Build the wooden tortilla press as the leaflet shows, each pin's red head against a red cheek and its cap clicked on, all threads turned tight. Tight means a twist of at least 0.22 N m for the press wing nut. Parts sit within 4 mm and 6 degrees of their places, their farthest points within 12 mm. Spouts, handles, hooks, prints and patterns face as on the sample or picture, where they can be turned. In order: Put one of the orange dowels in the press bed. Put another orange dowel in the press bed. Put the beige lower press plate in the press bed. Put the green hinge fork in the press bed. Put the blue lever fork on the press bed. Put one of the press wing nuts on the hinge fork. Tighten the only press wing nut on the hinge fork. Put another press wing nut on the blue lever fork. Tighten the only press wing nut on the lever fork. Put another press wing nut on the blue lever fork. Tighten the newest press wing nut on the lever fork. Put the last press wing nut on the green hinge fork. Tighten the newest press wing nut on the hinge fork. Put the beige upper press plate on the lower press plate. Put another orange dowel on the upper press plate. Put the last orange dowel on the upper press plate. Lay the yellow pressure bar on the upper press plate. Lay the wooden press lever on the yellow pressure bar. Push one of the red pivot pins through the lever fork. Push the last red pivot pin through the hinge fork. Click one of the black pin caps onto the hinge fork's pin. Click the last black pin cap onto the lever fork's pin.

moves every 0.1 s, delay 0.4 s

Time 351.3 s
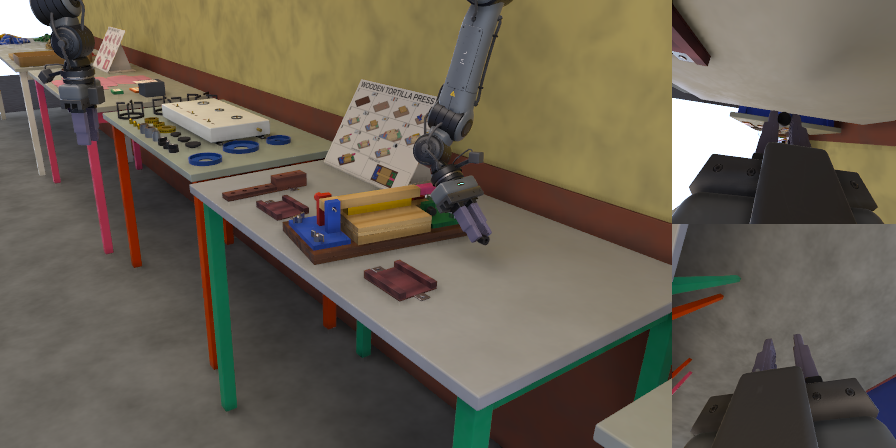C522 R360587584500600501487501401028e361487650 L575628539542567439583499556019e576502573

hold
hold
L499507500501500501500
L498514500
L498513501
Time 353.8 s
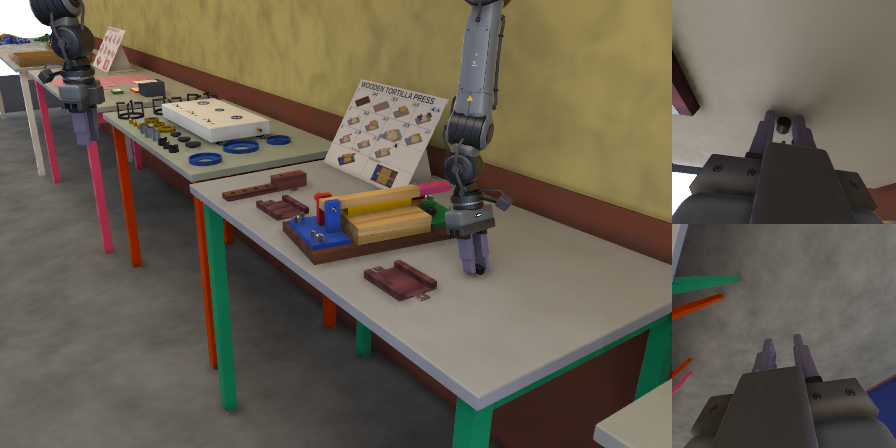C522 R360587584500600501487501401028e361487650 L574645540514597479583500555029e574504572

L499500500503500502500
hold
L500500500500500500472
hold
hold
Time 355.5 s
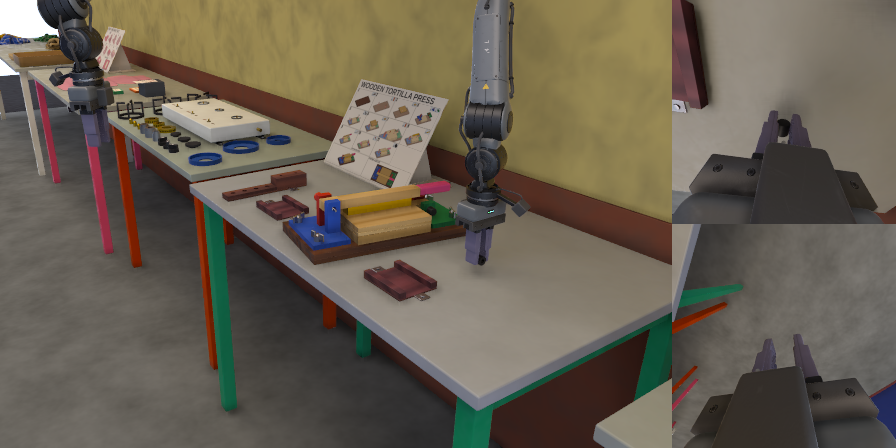C522 R368588585504600500481501402026e361488651 L574637540500600500583500555019e575499568

R552510507497512493500 L488476504501486501500
R551509507497512493500 L485485504501483500500
R552509507496512493500 L484491504500482500500
R552509506495512493500 L485495505500482500500
R552510506496511493500 L485497505500482500500
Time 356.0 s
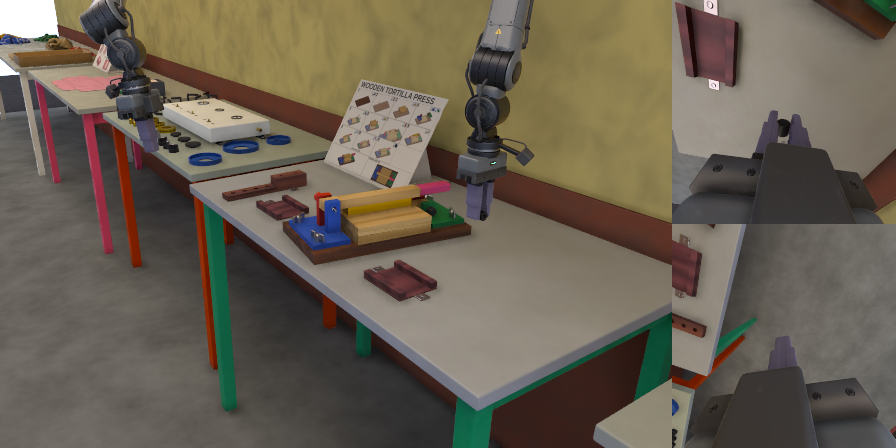C522 R396594589516598493459501409000e364498659 L571613541500600499577501564019e588475564

R551510506496511493500 L485499504500482500500
R551509506495512494500 L485500504500482500500
R551509506494512494500e517518516 L484500505500482500500
R551509505494512494500e519517515 L485500505500482500500
R550509505494512495500e522518515 L485500505500482500500
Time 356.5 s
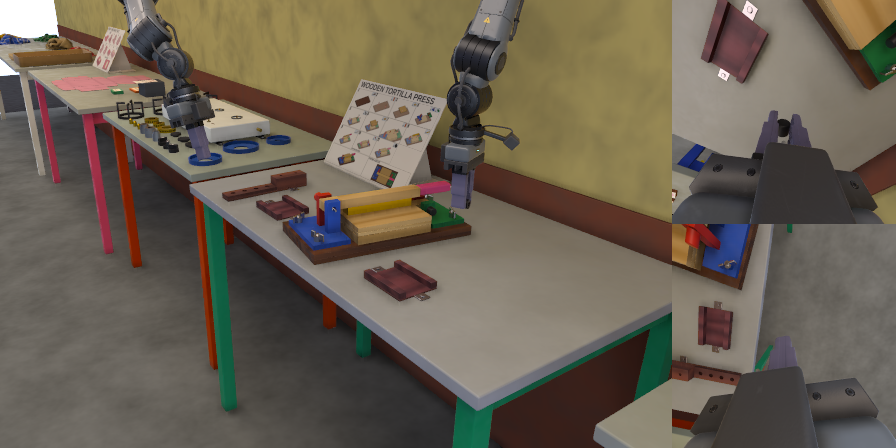C522 R426599592526595481439501420000e371509667 L563609544500600499551501586019e589471564

R551509506494512495500e525518514 L485500505500482500500
R551509506493512495500e527517512 L485501504500482500500
R550510506493512496500e529516509 L485500505501482500500
R549512506493512497500 L485500505501482500500
R547514505493511497500 L485500504500482500500
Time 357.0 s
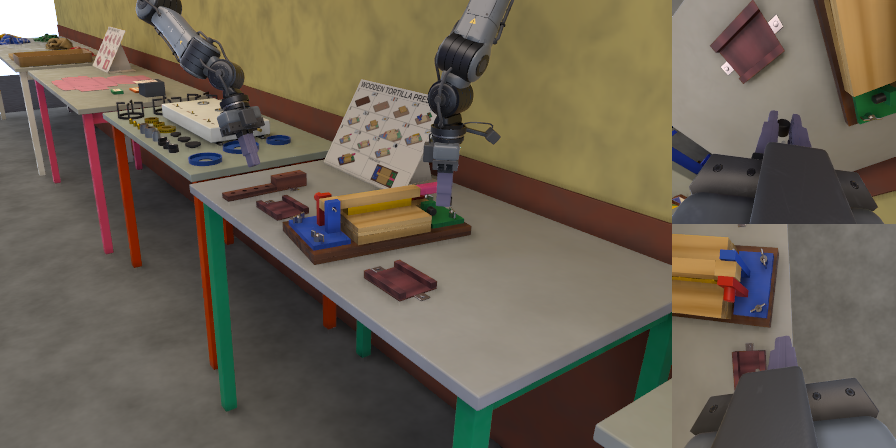C522 R454604596530589465423501437000e382520675 L554609546500600499518501598019e588474564

R537523504494508497500 L486500505500482500500
R524531503496506498500 L485500505500483500500
R512530501 L484500504500482500500
R505523501499501500500 L484500504500482500500
R500513500 L484500504500482500500
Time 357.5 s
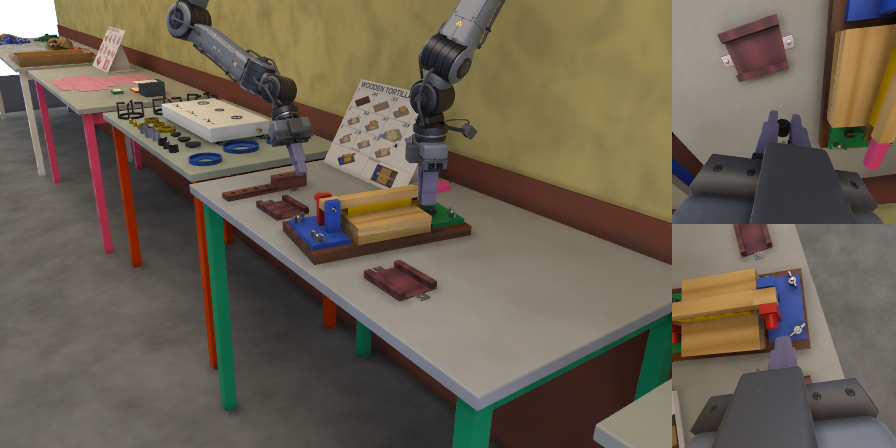C522 R481611599527581449411501455000e400529679 L546609549500600500483500598019e586477564

L484500505500482500500
L485500505500482500500
L485500504500482500500
L485500505500482500500
L485500505500482500500e494507498
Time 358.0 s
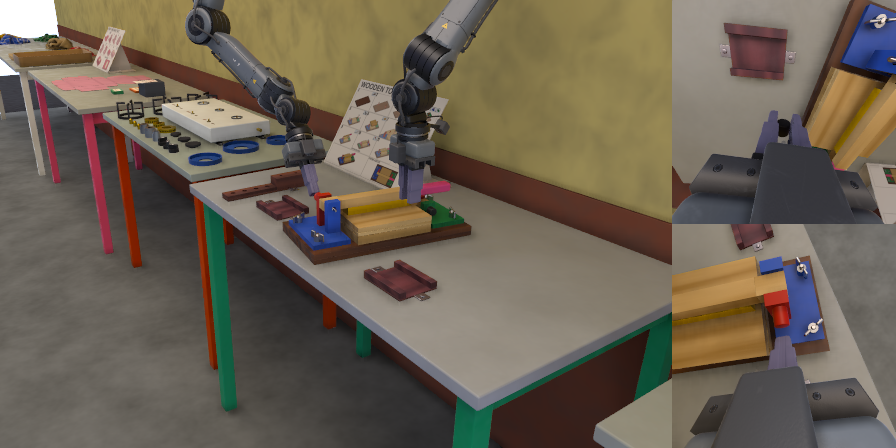C522 R486623599525579445409501459000e413532678 L537609551501600500450500586019e585482564

L485500505500482500500
L484500504500482500500
L485500505500482500500
L485500505500482500500
L485500505500482500500
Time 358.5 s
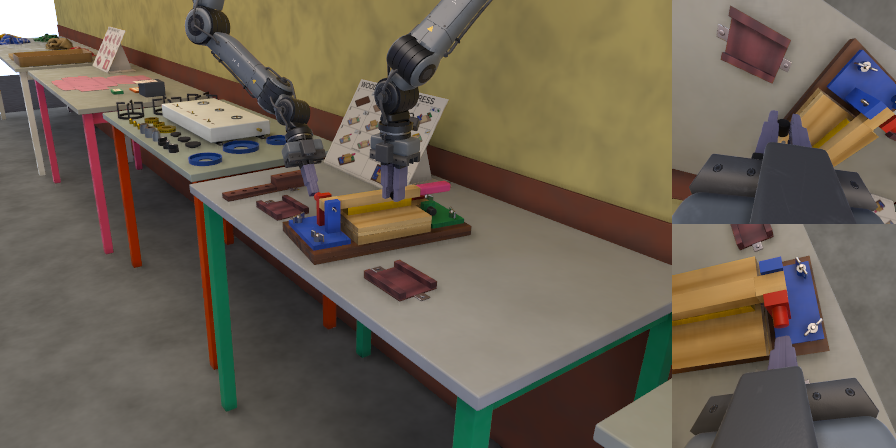C522 R486623599525580445409501459000e413532678 L529609554501600500423500564019e582486564

L485500505500482501500
L485500504500482500500
L485500504500482500500
L484500504500482500500
L485501505500483500500
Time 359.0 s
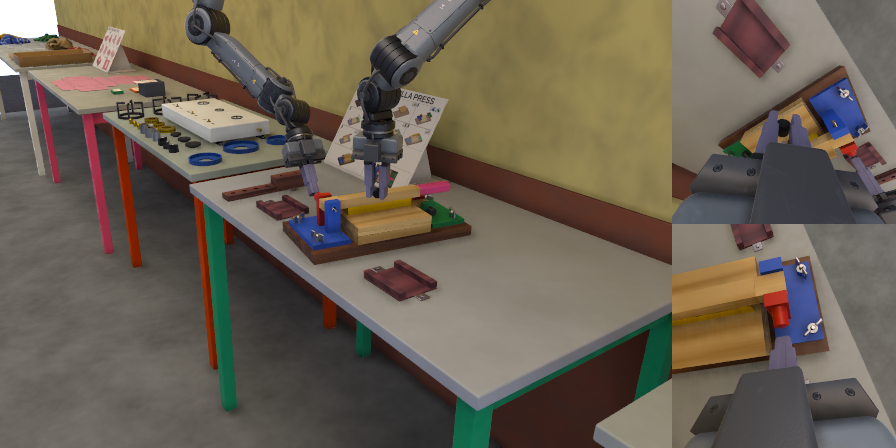C522 R486623599525580445409501459000e412532678 L520609557500600501406500533019e579491565

L485502505500483500500
L485503505500482500500
L485506505500482500500
L486510504500483500500
L486516504500484501500e488514505
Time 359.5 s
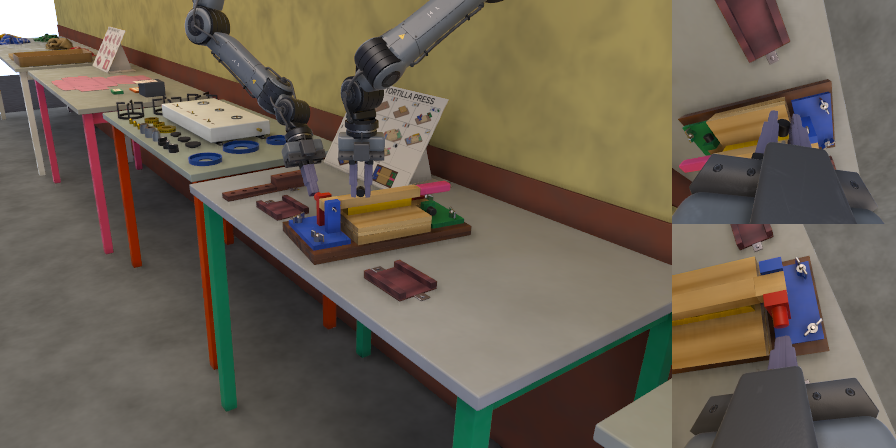C522 R486623599525580445409501459000e412532678 L512610559500600501400500499019e575497567

L488522504500485501500
L492524502500490500500
L496522501500496500500
L499513500
hold
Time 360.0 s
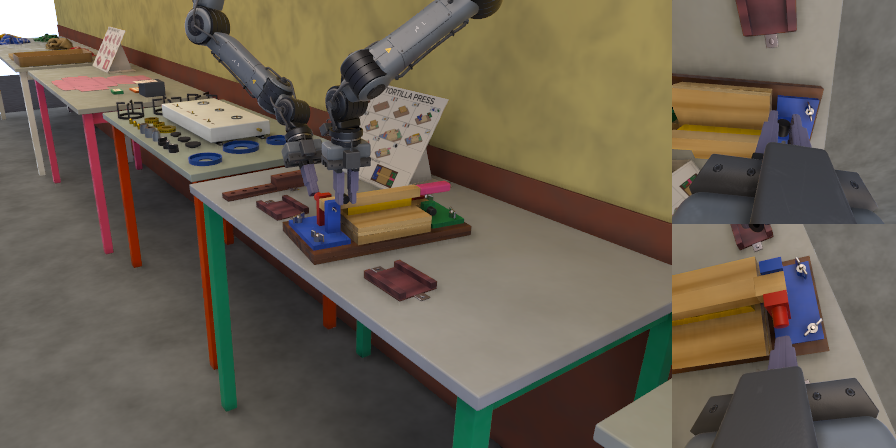C522 R486623599525580445409501459000e412532678 L504616562499600501406499466019e570505570

hold
hold
R501501497500500501500 L498500504499499499500
R503502494 L497500507
R503501494 L498500507499499500500
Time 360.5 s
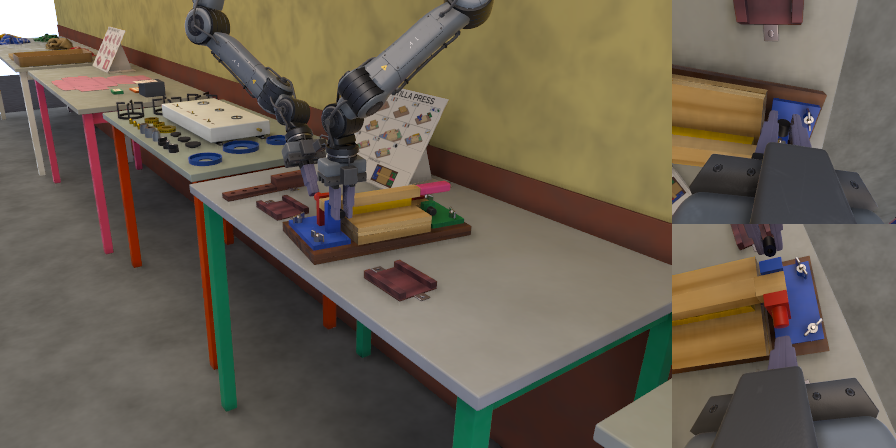C522 R486623599525580445409501459000e412532678 L502623562499600501408500460019e565510573

R502501495 L499500504
L499500504
R501500498 L498500505
R500500499 L497500506
L498500505
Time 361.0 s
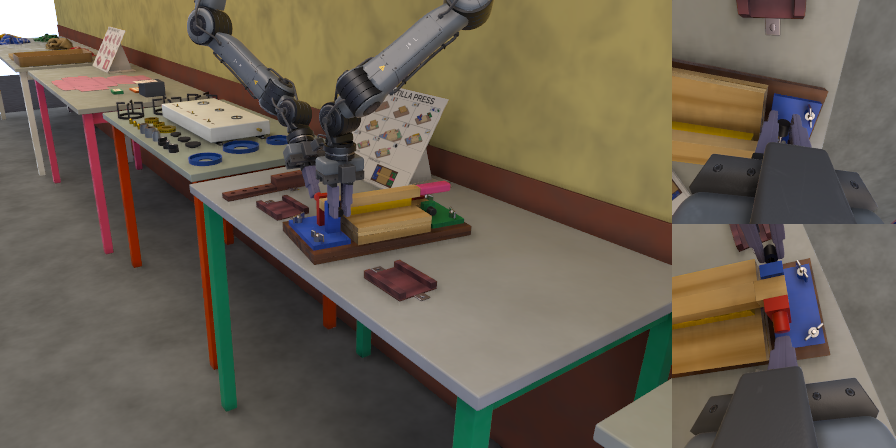C522 R487624597525580445409500459000e414532677 L501623564500600499409500459019e565511573

L498500504
R501499498499501500500
hold
hold
L501500498
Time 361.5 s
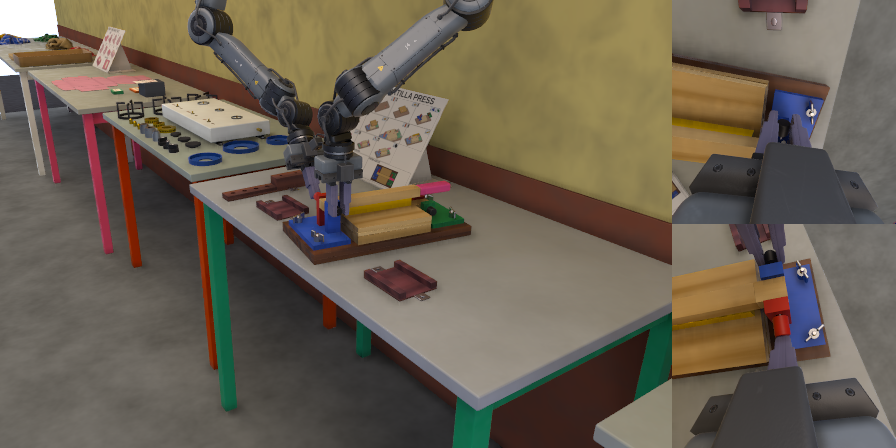C522 R487624597525580445409500459000e415532676 L501623566500600499409499459019e565511574

L503500493
L503501492
L502502496
L499501501
L499500503
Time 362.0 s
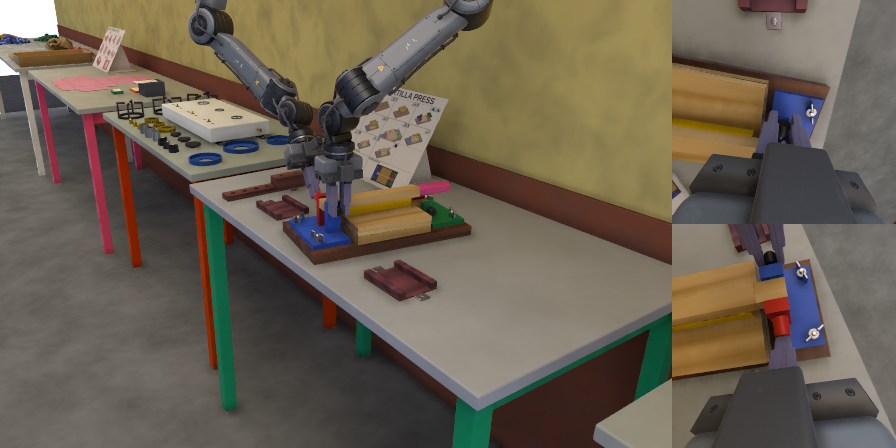C522 R487624597524580445408500460000e415532676 L501623566500600499409499459019e565511574

L498500504
L498500505
L498500505
L498500505
hold
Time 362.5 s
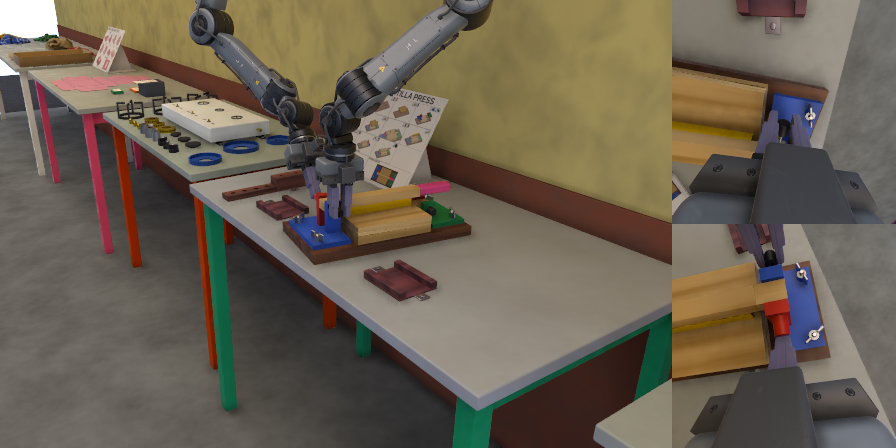C522 R487624596524580444408500460000e415532676 L501624565500600499409499459019e565511574

hold
hold
R501500498e499498495 L499500502
R501500496 L498500505
R502500495 L497500506
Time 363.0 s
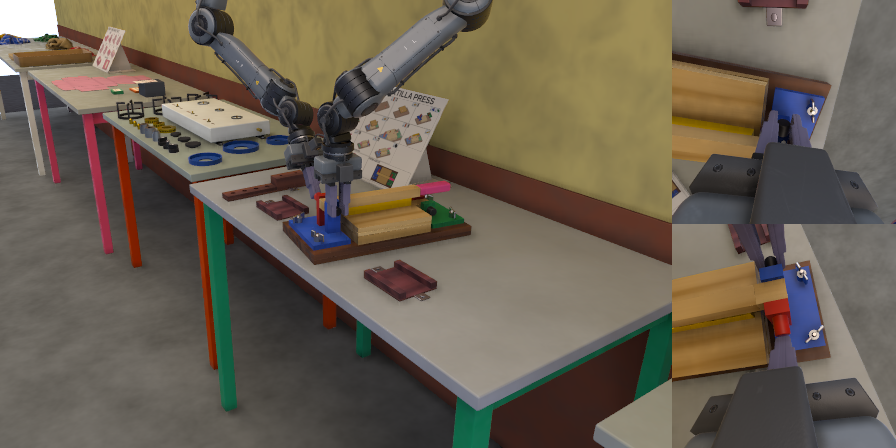C522 R487624596524580444408500460000e415532676 L500624567500600499409499459019e565512575

R504499493 L497500507
R505498491 L496500509
R505497489 L495500510
L495501511502501501500
hold
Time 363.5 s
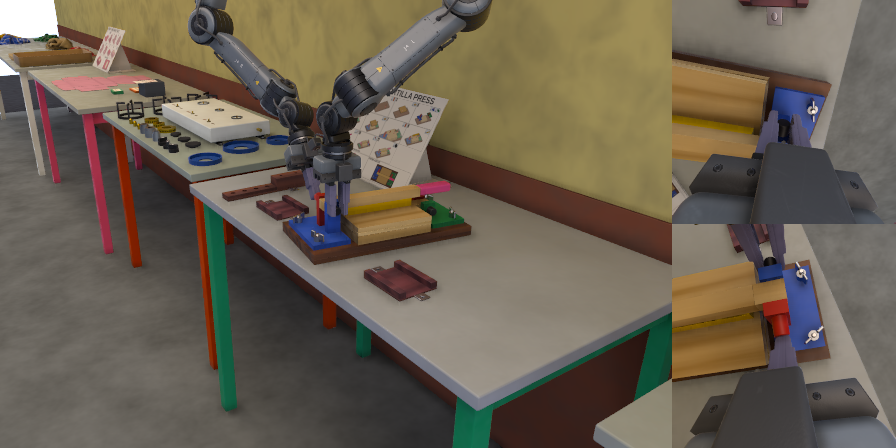C522 R487625596524580445408500460000e415532674 L500624568500600498409500459019e565512575

hold
R504495493 L497500507
R502495496 L498500504
R501497499 L499501501
R500499502 L500500499
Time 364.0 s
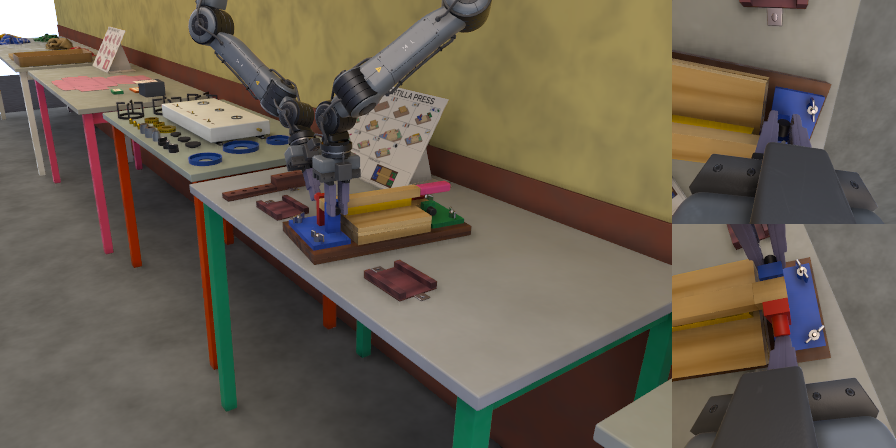C522 R487625596523581446409499460000e416532674 L500624568501600497409500459019e565512575

R499500505 L501500498
R497500507 L502500497
hold
hold
hold
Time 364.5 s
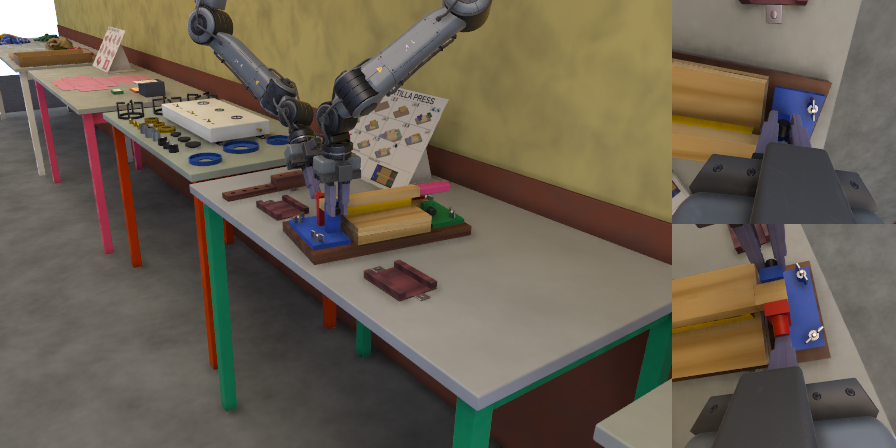C522 R487624596524580445408500460000e415532675 L500624568500600499409499459019e565512575

hold
hold
R501500498
hold
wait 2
L501500498
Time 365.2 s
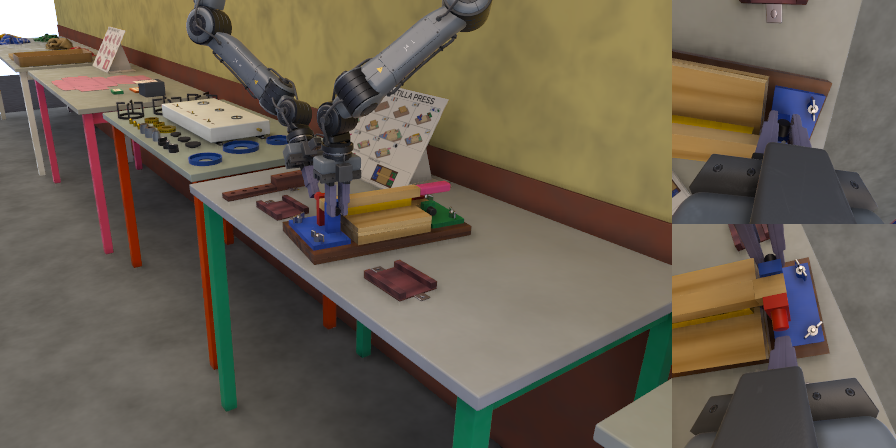C522 R486624598524580444408500460000e414532676 L500624568499600500409499459019e565512575

L500500500500500499510
L500500500500500500509
Le500498497
hold
R500498500 L500498499
R499489502 L501489499
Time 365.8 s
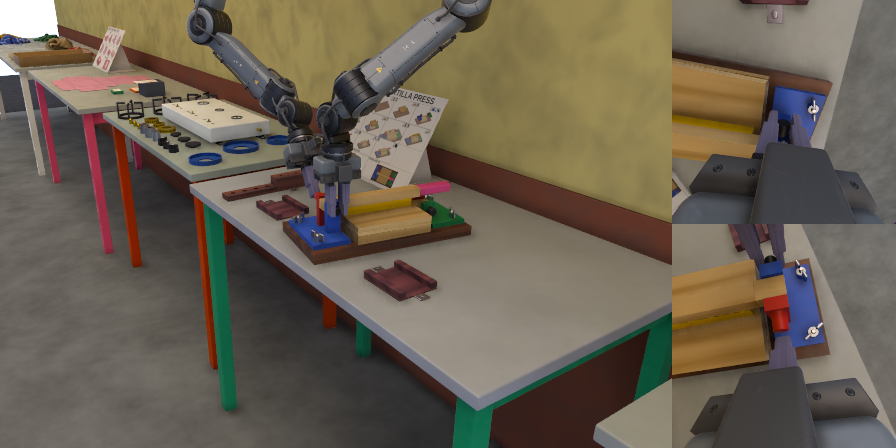C522 R487624597524580444408500460000e414532676 L500624568500600500409500459019e565512575

R497479505500500500540 L502479497500500499540
R495468507498500499540 L501471492500500500540
R492461509496500498540e471495514 L499466486500500500540
R484463517492500497540e465492520 L499468474500500500540
R476468524488500495540 L498473463500500500540
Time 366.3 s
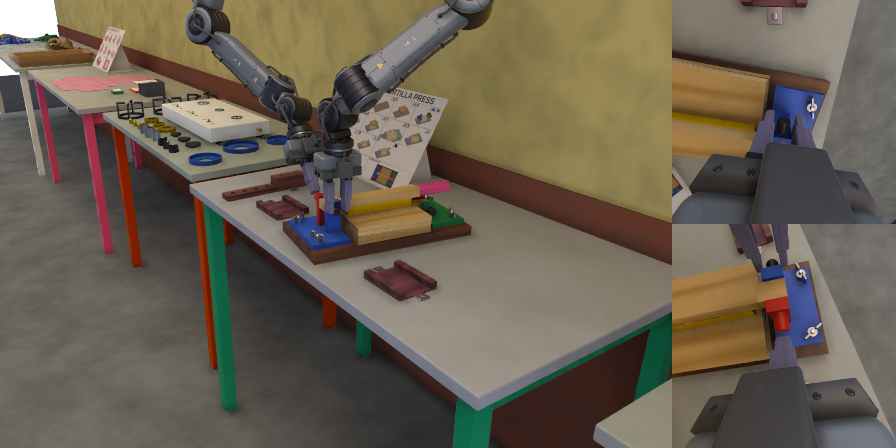C522 R486620598524580444408500460000e413532677 L500620567500600500409499459028e566511574

R474472529487500494540 L498476460500500500536
R476474527488500494540 L499478462
R481480521490500496540 L500483470
R487486514492500497540 L500488480
R494493508496500498528 L500494490
